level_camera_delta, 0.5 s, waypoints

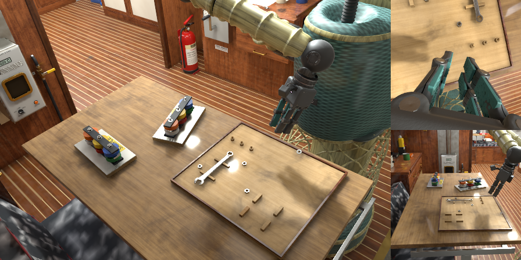R 203 678 801, -37 92 -11, -29 -1 96, 23. Camera 1653, -6 64 76, 100 9 0

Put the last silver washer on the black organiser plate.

R552569480503444494500
